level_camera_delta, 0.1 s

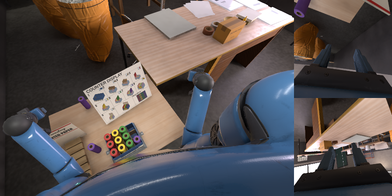R 281 565 505, 16 60 78, -98 0 20, 47. L -560 589 251, -50 72 48, -72 -4 -69, 63. Base. Camera 1755, 0 86 51, 100 0 0

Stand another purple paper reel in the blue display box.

R500500499 L501500503499500499500 B500500500
